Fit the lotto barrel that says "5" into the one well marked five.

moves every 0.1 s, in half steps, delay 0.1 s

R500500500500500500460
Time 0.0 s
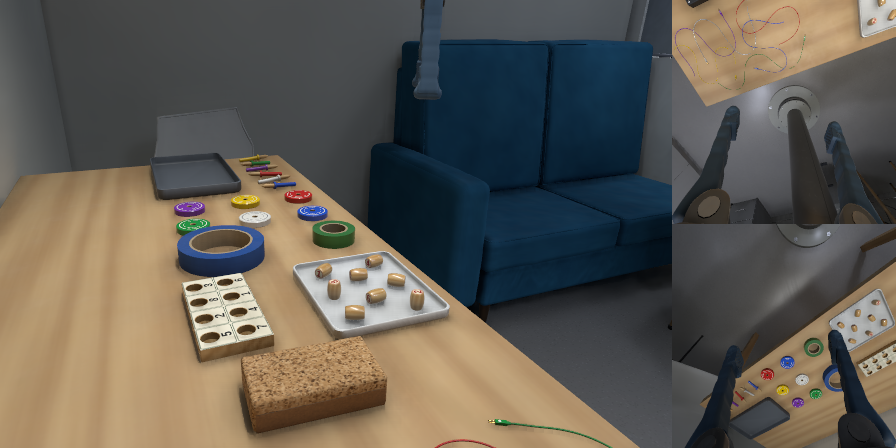C521 R532522434500600500487500401124e602474477 L569514315500600500513500599124e583454233

R500500500500472500460
R500500500500428500460
R500500500500388500500
R500500500500370500460
R500500500500364500460e494538490
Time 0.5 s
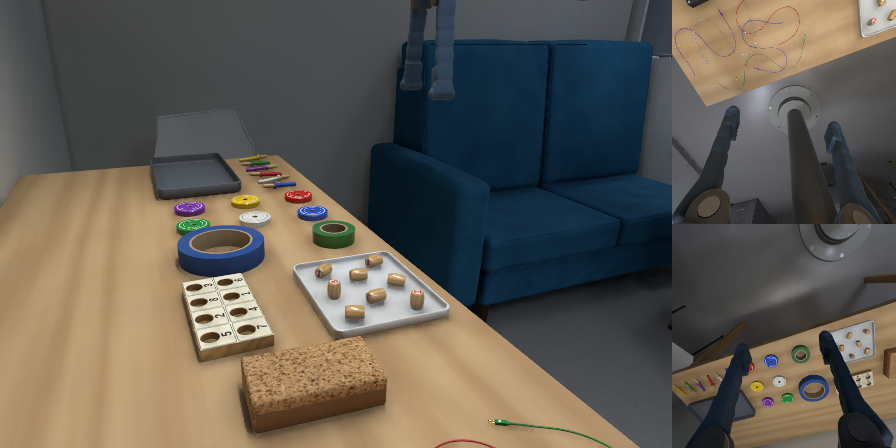C521 R532522434500600500530500405088e602476476 L569514315500600500513500599124e583454233

R500500500500364500460e492542488
R500502500500364500460e494534488
R500502500502364500468e496520492
R500500500502364500500e498508496
R500500500500362500500e500502500
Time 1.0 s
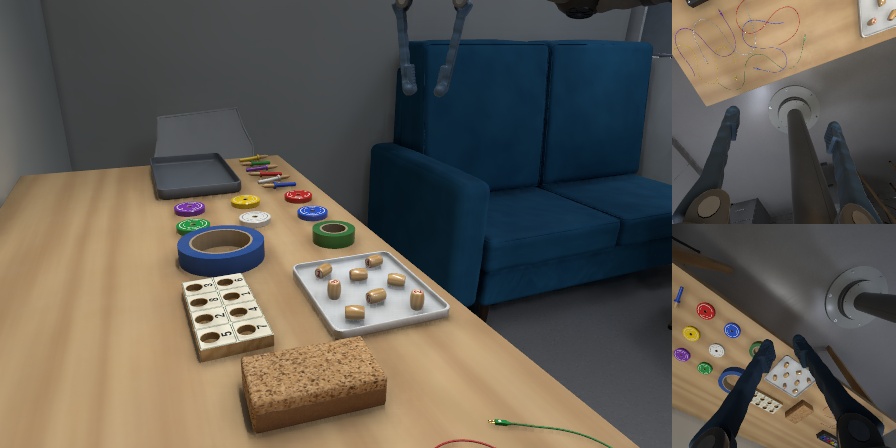C521 R532522434500600500597500476026e601483474 L569514315500600500513500599124e583454233

R500500500500362500500e500500500
R500500500500364500500e500502500
R492504486500386502500e492500492
R480512466500422500500e478506478
R466526442500448500500
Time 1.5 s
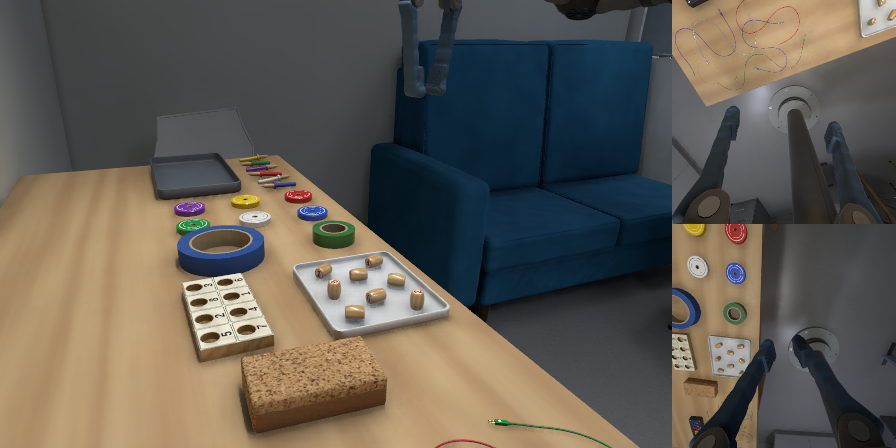C521 R532523433500600500575500566026e600484474 L569514315500600500513500599124e583454233

R456540422500458500500
R450552410500458500500
R446558406500456502500
R446562406500454502500
R448566408500454502500
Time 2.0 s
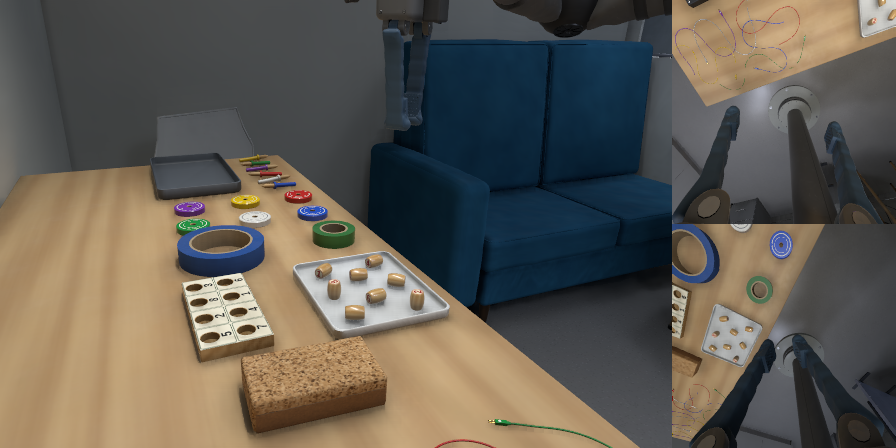C521 R522532416501600500549500587026e590490461 L569514315500600500513500599124e583454233

R450568410500454502500
R450572412500456502500
R452576414500456502500e474560392
R454580418500454502500
R458584426500456502500
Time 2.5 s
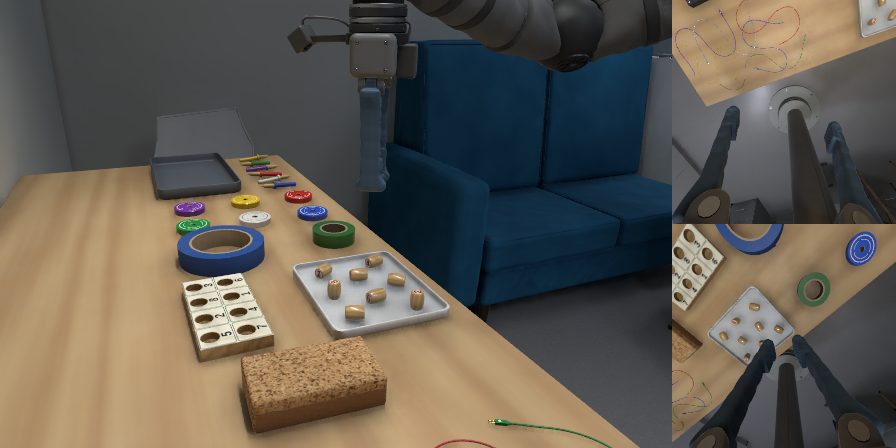C521 R511547397501600500516500599026e581502439 L569514315500600500513500599124e583454233

R464582436500460504500
R472572454500466504500
R482560470500474504500
R490540486500484502500
hold
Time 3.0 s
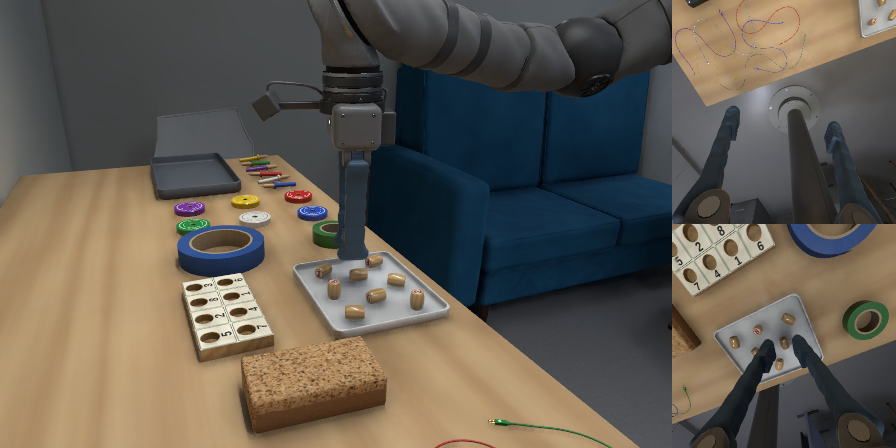C521 R505563385501600500490500599026e579509421 L569514315500600500513500599124e583454233

R498506500500498502500
hold
hold
R498506502
R500512502
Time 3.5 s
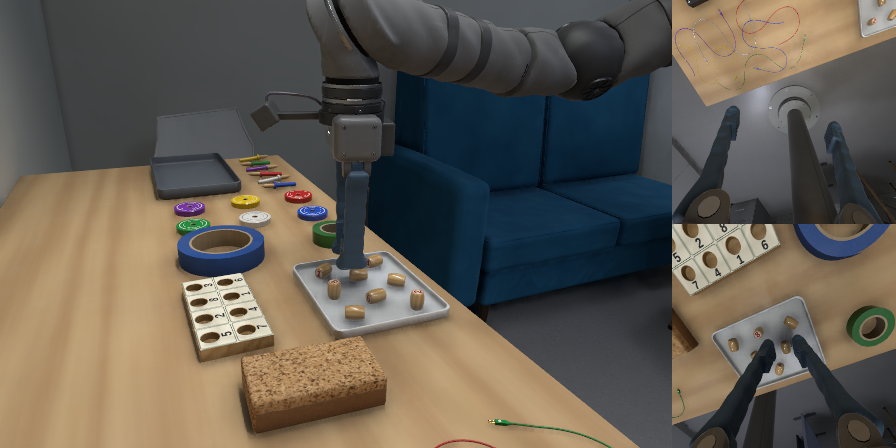C521 R504565385500600500488500599026e579510420 L569514315500600500513500599124e583454233

R500522502
R500526500
R500528500
R500524500500500500492
R500516500
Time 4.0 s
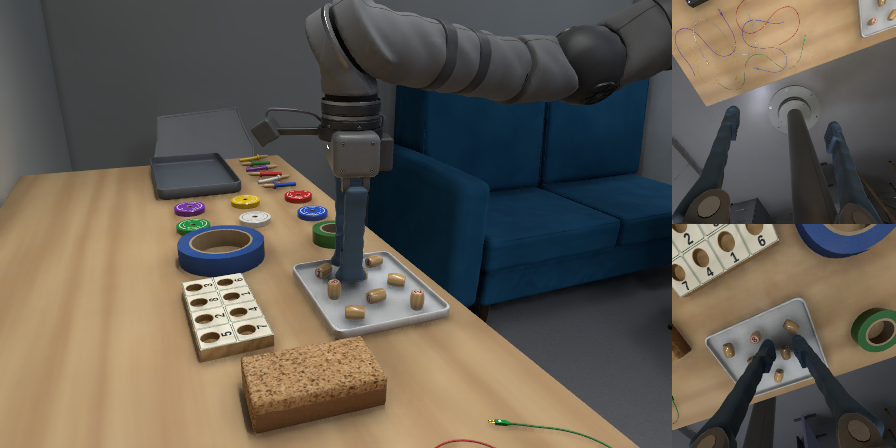C521 R504569385500600500488500599026e580511420 L569514315500600500513500599124e583454233

R500510500
hold
hold
hold
R500500500500500500495
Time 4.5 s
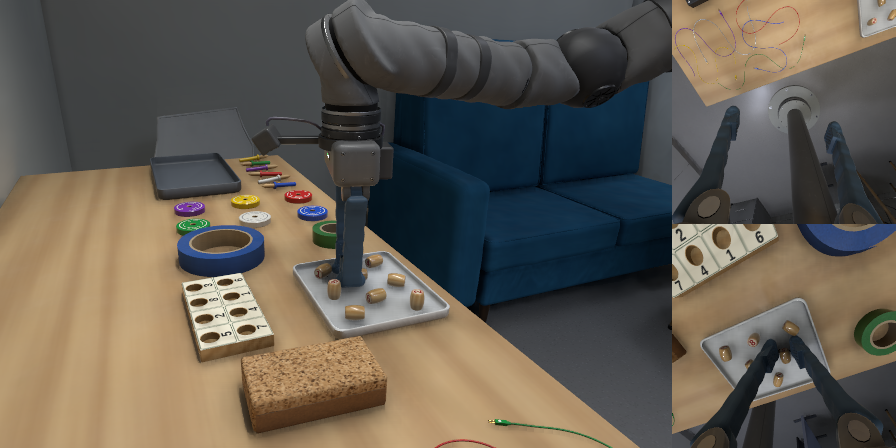C521 R504571385500600500488500599018e580512419 L569514315500600500513500599124e583454233

hold
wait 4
R500484500
R498466498500500502500
R492448494498500510500
R482444486498500520500
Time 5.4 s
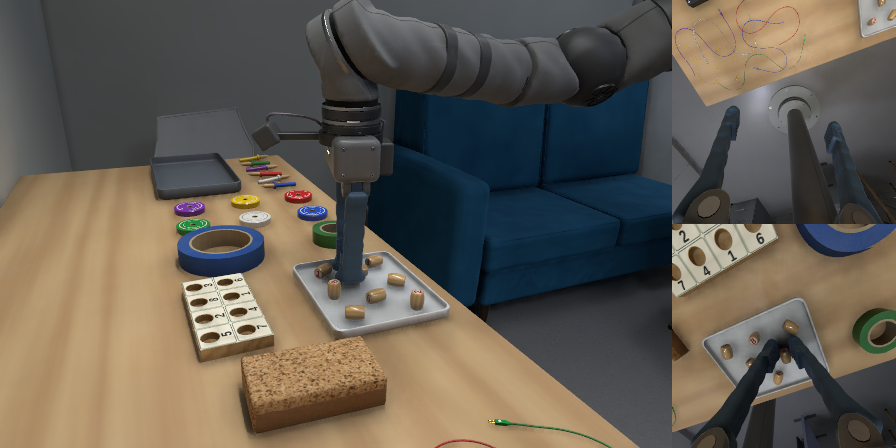C521 R504569385500600500488500599015e580511420 L569514315500600500513500599124e583454233

R470454474496500532500
R458466464496500540500
R450476454494498544500
R446482454494498546500
R446486452494498548500
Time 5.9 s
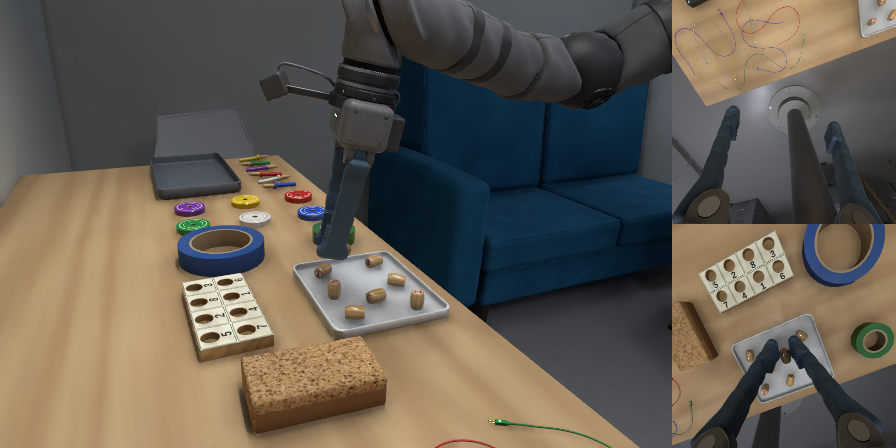C521 R498560380477597497487500599015e582514424 L569514315500600500513500599124e583454233

R446488452494498548500
R446490452492498548500
R444490450492498550500
R446494450492498550500
R446494450494498550500
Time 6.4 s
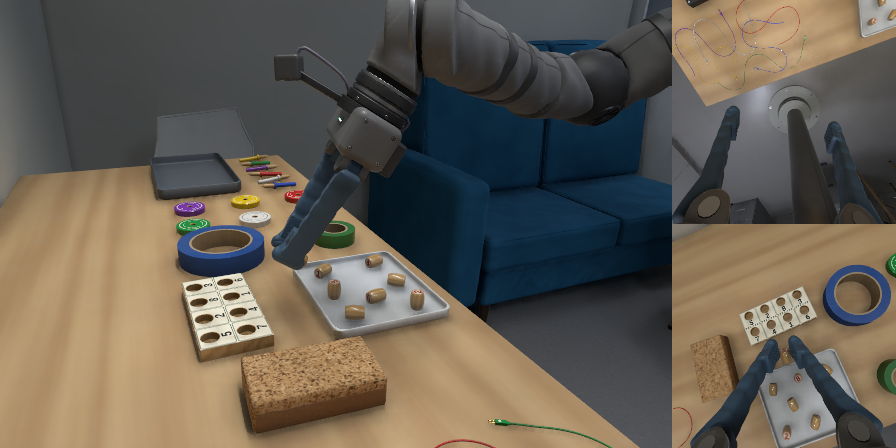C521 R486557369446584493486500599015e586519424 L569514315500600500513500599124e583454233

R446498450492500550500
R444500450492500550500
R446504450492498550500
R448508452494498548500
R454516454494498546500
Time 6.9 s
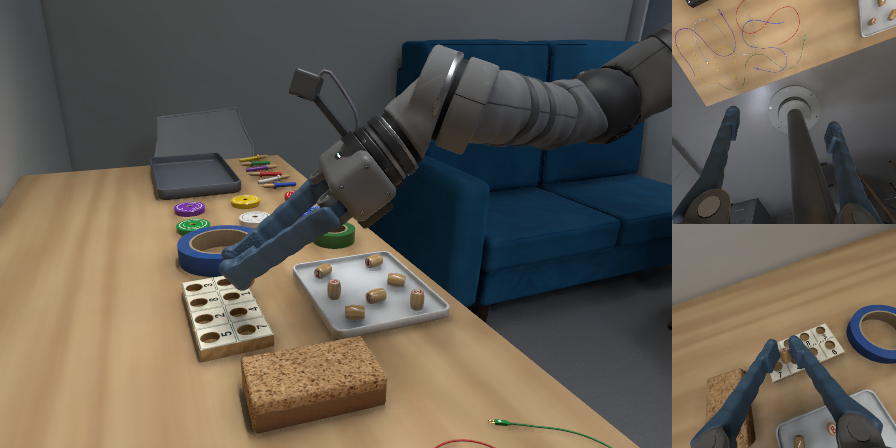C521 R474556358420559489486500599015e589525421 L569514315500600500513500599124e583454233

R464522462494498542500
R478528472494498534500
R492526484496498526500
hold
hold
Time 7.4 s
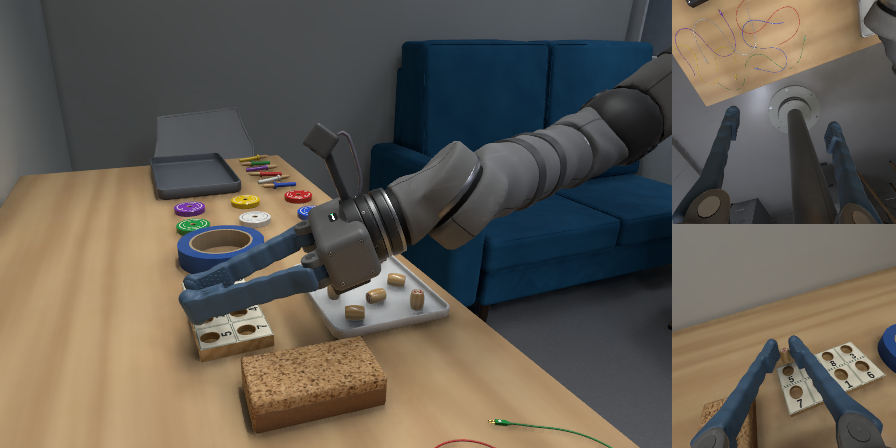C521 R467560351407534486485500599015e592530412 L569514315500600500513500599124e583454233

R500502500
hold
hold
R502506500
R504512500
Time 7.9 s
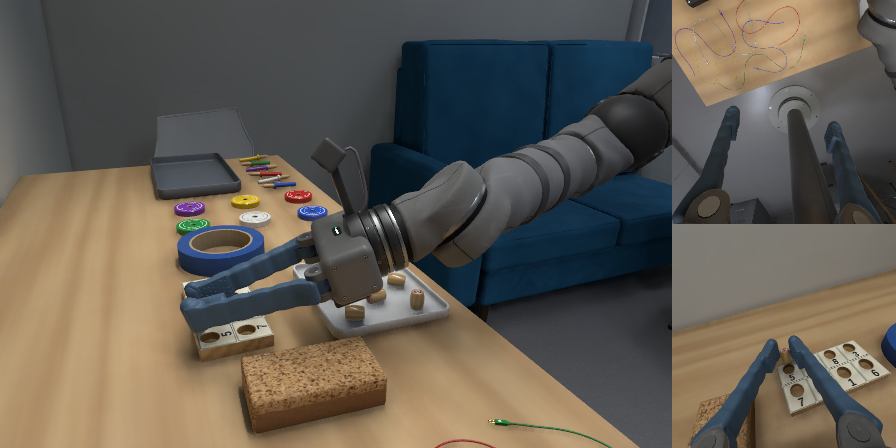C521 R467561351406531485484500599015e593532412 L569514315500600500513500599124e583454233

R506518502
R506516502
R504516502
R504512502
R502510502
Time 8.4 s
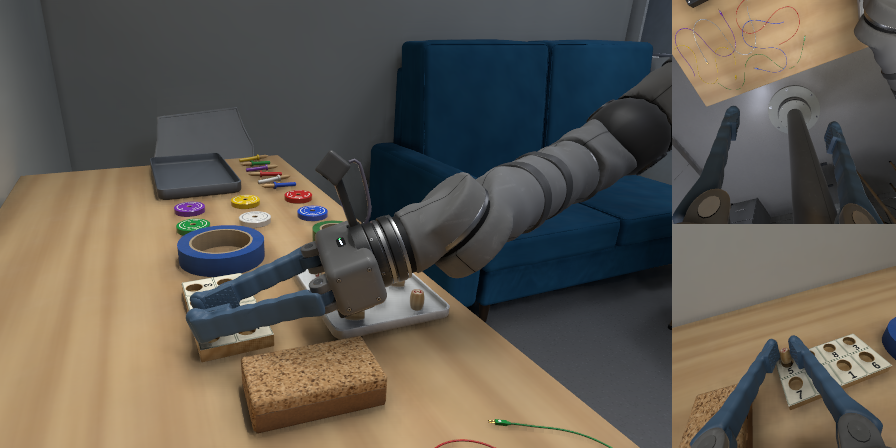C521 R468565351406531485484500599015e594533411 L569514315500600500513500599124e583454233

R502506500
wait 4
R500500500500500500508
hold
hold
hold
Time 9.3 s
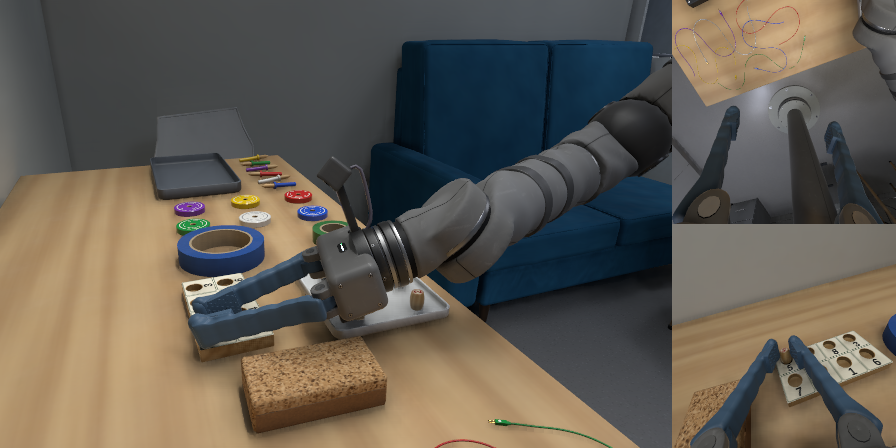C521 R468566351406531485484500599015e595533411 L569514315500600500513500599124e583454233

hold
hold
R500492500
R500478500
R504454502
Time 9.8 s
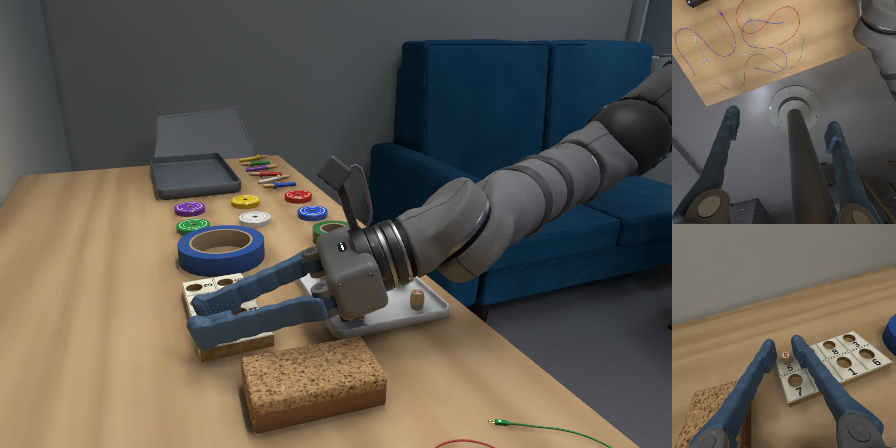C521 R468565351406531485484500599023e595533411 L569514315500600500513500599124e583454233

R510432504
R522418504500500500522
R532412504e508502534
R540422504500500500540
R540440506500500500540
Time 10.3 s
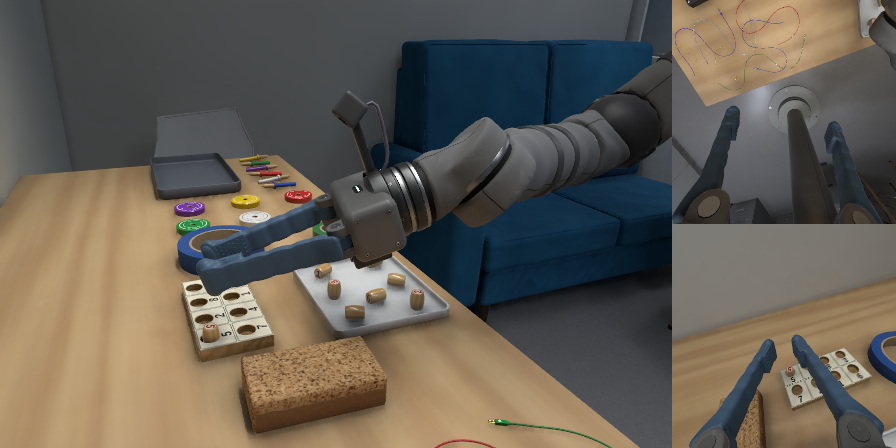C521 R472550352406531485484500599032e594532417 L569514315500600500513500599124e583454233

R530464506500500500540
R516482504500500500540
R506492500500500500540
R500498500500500500522
R500500500
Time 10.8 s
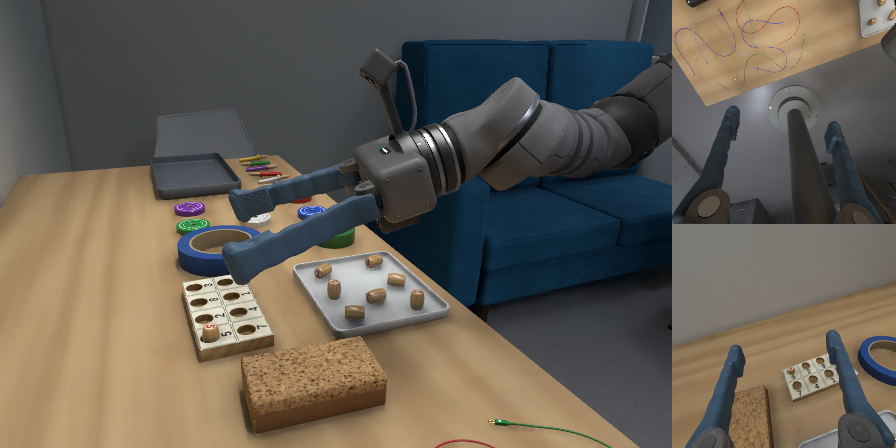C521 R477543352406531485484500599123e596533421 L569514315500600500513500599124e583454233

hold
hold
hold
hold
hold
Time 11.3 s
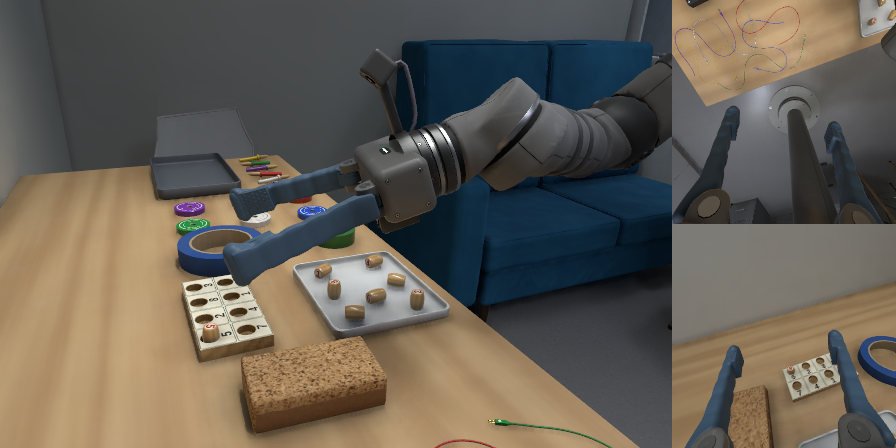C521 R477543352406531485484500599124e596533421 L569514315500600500513500599124e583454233

hold
hold
hold
hold
hold
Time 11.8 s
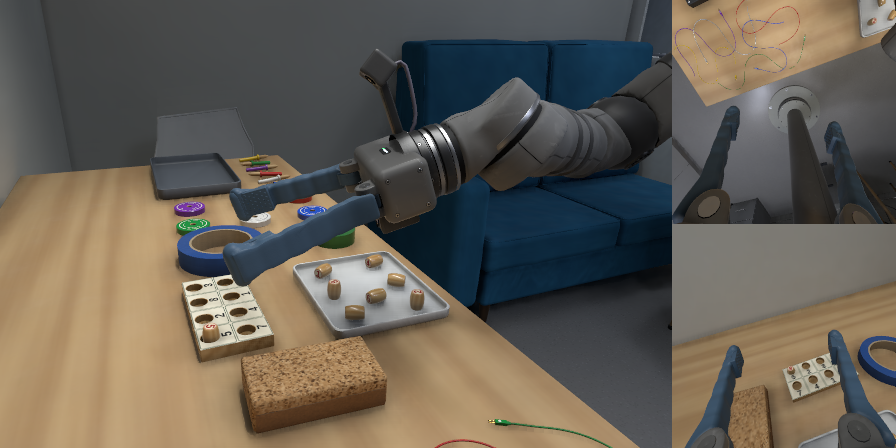C521 R477543352406531485484500599124e596533421 L569514315500600500513500599124e583454233

done
